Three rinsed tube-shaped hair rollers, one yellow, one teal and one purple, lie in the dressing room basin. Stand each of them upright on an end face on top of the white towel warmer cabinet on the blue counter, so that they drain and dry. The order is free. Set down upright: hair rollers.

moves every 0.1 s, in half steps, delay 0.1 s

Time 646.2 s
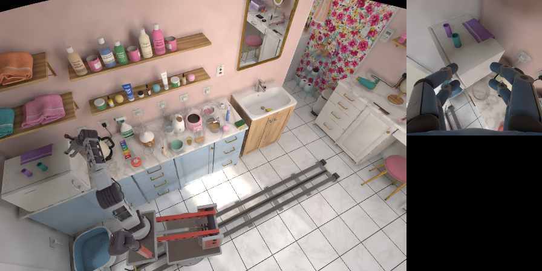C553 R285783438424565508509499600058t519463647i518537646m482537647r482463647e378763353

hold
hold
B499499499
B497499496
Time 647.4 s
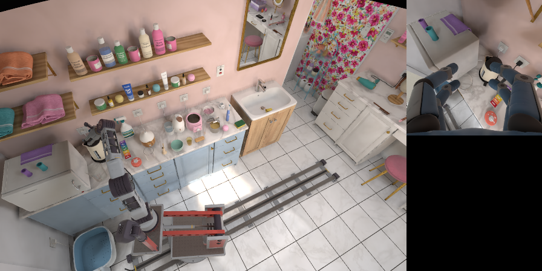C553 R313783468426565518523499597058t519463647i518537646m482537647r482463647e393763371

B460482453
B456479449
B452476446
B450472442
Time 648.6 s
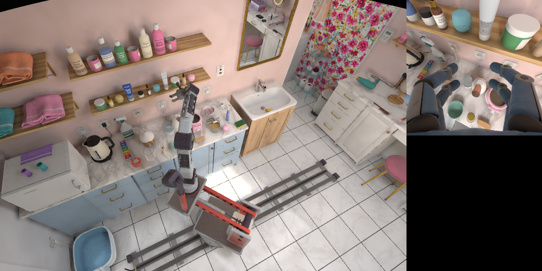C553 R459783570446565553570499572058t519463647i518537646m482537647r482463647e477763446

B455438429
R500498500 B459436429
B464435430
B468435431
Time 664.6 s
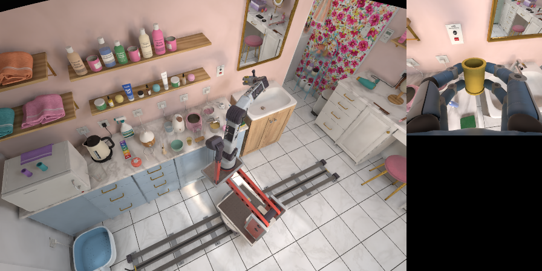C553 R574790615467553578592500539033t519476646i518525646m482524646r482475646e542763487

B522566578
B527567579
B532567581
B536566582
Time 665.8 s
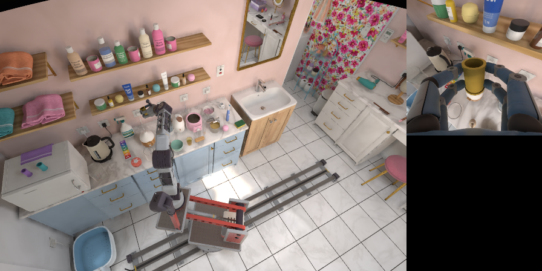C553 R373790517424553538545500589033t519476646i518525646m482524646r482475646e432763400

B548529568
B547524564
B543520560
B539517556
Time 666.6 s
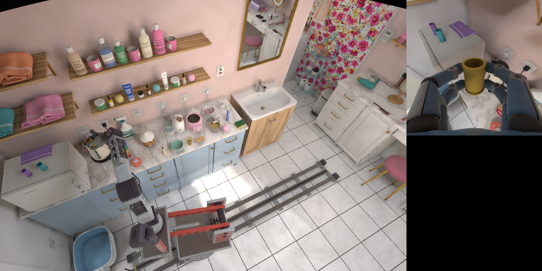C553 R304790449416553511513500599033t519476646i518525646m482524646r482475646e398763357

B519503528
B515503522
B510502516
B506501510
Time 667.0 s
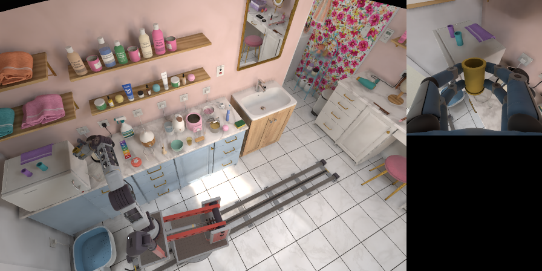C553 R293790434415553506506500600033t519476646i518525646m482524646r482475646e393763349

hold
hold
hold
hold
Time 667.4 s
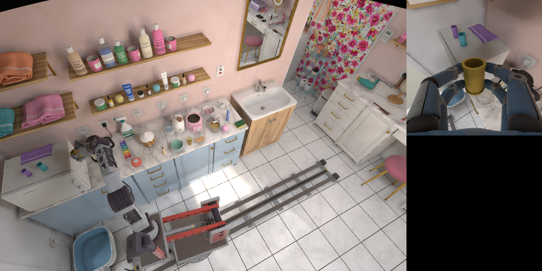C553 R292790433415553505506500600033t519476646i518525646m482524646r482475646e393763348

R494500501t500511496i500485496r500515496
R470506499501502508500
R440514497502502517500
R414520494502504523500
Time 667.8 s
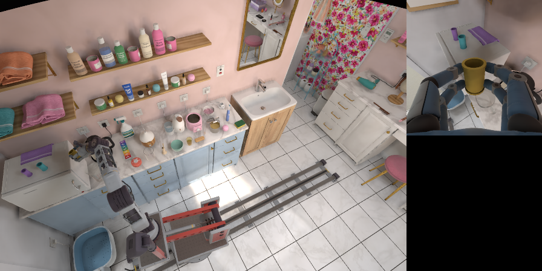C553 R286791433412548506506500600033t519476646i518525646m482524646r482475646e392763350

R399526494501504527500
R393532494501504530500
R394538496504506529500
R404542496504506527500
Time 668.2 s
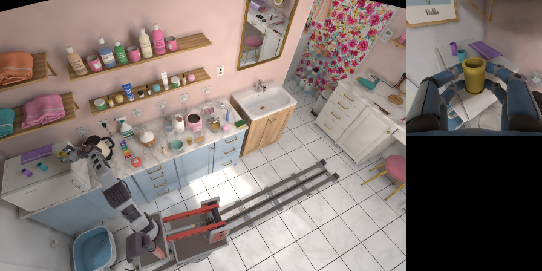C553 R263797432405530509509500600033t519476646i518525646m482524646r482475646e385764356

R417546496502504523500
R436548499502504517500
R453548497501502511500
R470540499502502507500
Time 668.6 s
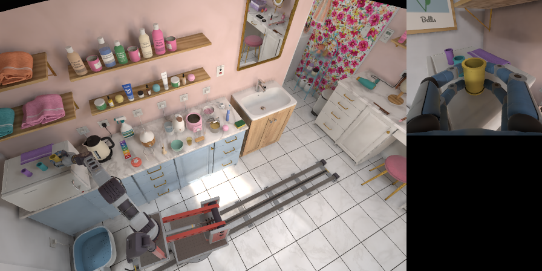C553 R249806431402518512512500599033t519476646i518525646m482524646r482475646e376766362

R484532500
R494518501500500503500
hold
hold
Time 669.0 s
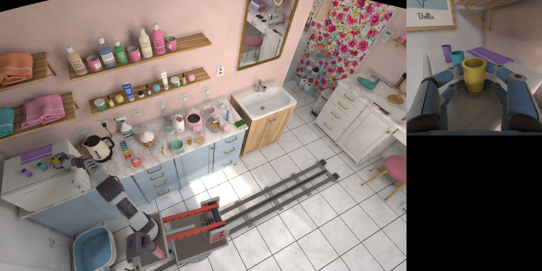C553 R247810431402515512512499599033t519476646i518525646m482524646r482475646e373767364

hold
hold
hold
hold
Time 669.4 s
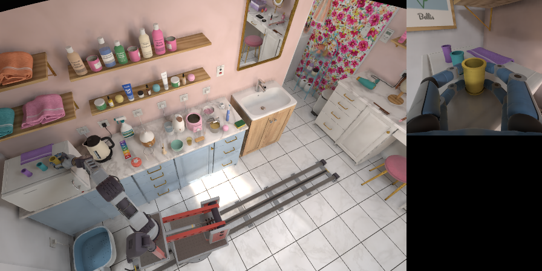C553 R247810431402515512512499599033t519476646i518525646m482524646r482475646e373767364

R502500501
hold
hold
hold
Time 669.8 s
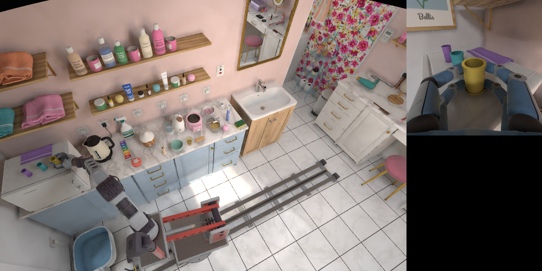C553 R247810432402515512512499599033t519476646i518525646m482524646r482475646e373767364

R500502500
R500506500
R500510500
R500512500
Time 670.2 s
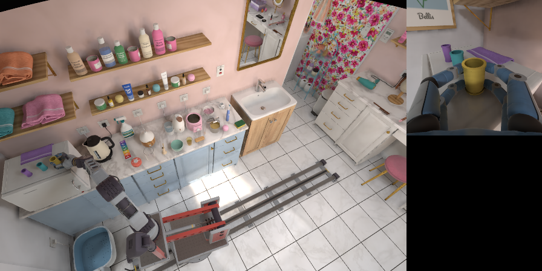C553 R247811432402515512512500599033t519476646i518525646m482524646r482475646e373767364

R500514500
R500514500
R500500500
hold
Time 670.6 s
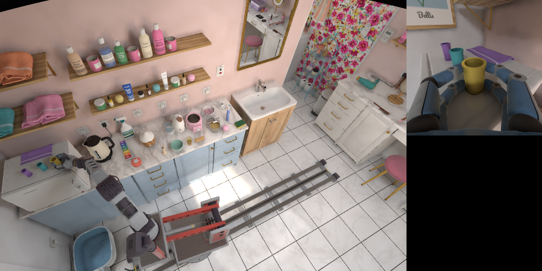C553 R247812432402515512512499599033t519476646i518525646m482524646r482475646e373767364

hold
hold
hold
hold
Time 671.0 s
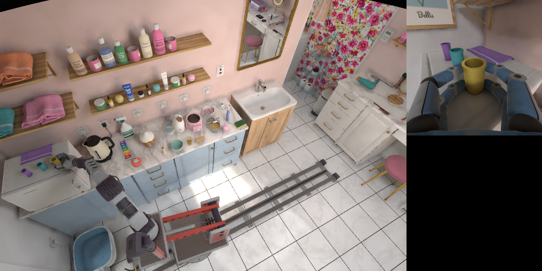C553 R247812432402515512512499599033t519476646i518525646m482524646r482475646e373767364

Rt500508498i500488497m500487496r500512497
Rt500503499i500496499m500496499r500504499
Rt500499500i500501500m500501500r500499500
hold
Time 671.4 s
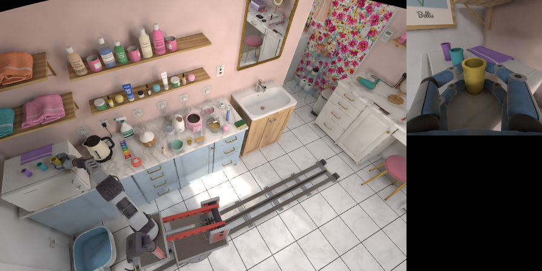C553 R247812432402515512512499599035t519475646i518526646m482526647r482474646e373767364

Rt500499500r500499500
Ri500501500m500501500
Rt500497500i500503500m500503500r500497500
Rt500492500i500507500m500508500r500493500
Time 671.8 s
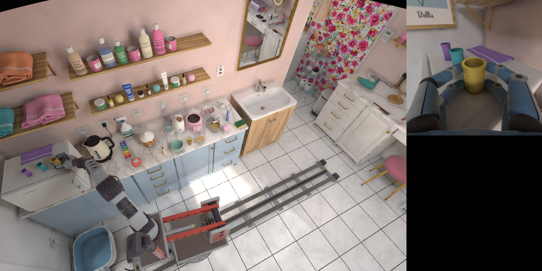C553 R247812432402515512512499599039t519473646i518528646m482527647r482473646e373767364

Rt500490500i500509500m500510500r500490500
Rt500489501i500511500m500511500r500489500
hold
hold
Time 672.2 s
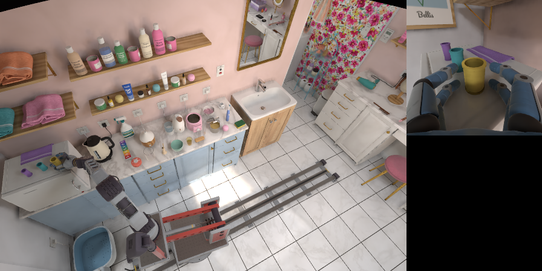C553 R247812432402515512512499599062t519461647i518539647m482539647r482461646e373767364

hold
hold
R504498501
R521496499
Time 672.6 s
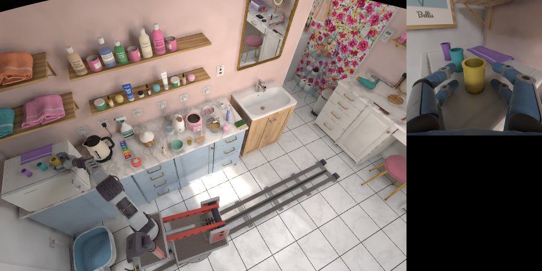C553 R247812432402515512512499599065t519460647i518540646m482540647r482460646e373767364

R541492498
R562484497
R577476501
R584468505
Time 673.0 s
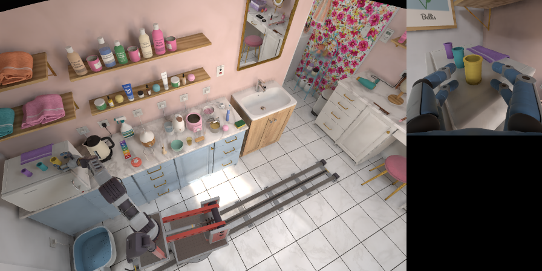C553 R260809431402515512512499599065t519460647i518540646m482540647r482460646e381765359

R585462510
R583458516
R576456521
R565458522
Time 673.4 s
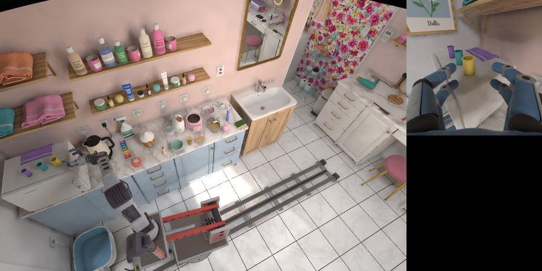C553 R277801435402515512512499599065t519460647i518541646m482540647r482460646e390763352

R556458523
R547464521
R537470518
R519482511
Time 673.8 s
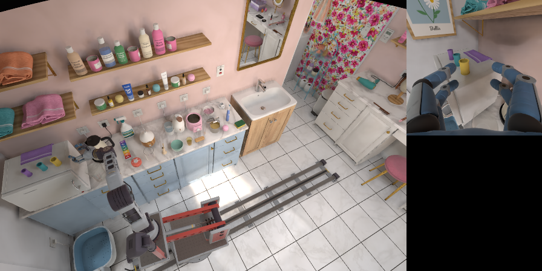C553 R287793439402516512512499599065t519460647i518541646m482540647r482460646e392763350

hold
hold
hold
hold
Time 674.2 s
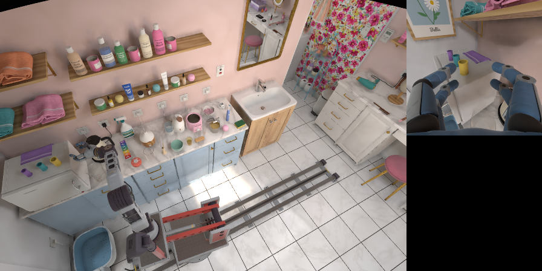C553 R288792439402516512512499599065t519460647i518541646m482540647r482460646e393763350

hold
hold
hold
hold
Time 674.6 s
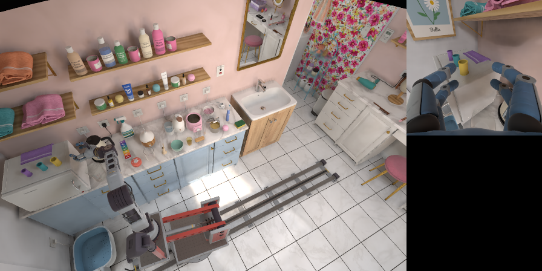C553 R288792439402516512512499599065t519460647i518541646m482540647r482460646e393763350

hold
hold
hold
hold
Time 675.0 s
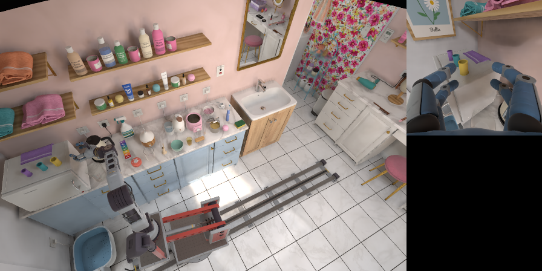C553 R288792439402516512512499599065t519460647i518541646m482540647r482460646e393763350

hold
hold
hold
hold
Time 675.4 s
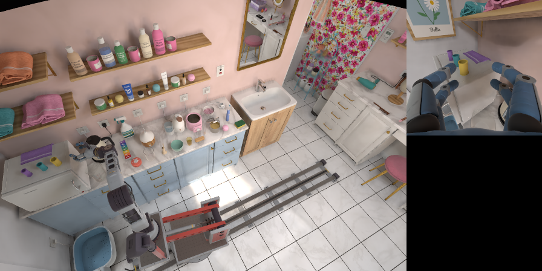C553 R288792439402516512512499599065t519460647i518541646m482540647r482460646e393763350

done
